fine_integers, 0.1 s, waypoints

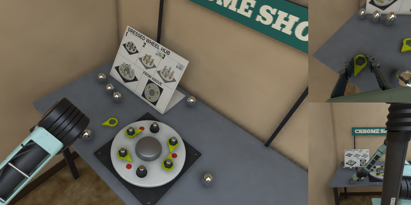R 485 343 25, 56 49 -67, 66 -75 1, 44. Base. Camera 236 -403 951, 50 45 -74, 71 -70 6
48530,34325,2509,-24663,-9328,-11023,4432,0,0,0

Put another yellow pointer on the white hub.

50060,32403,6158,-24666,-9319,-11024,3456,-83,-3,0
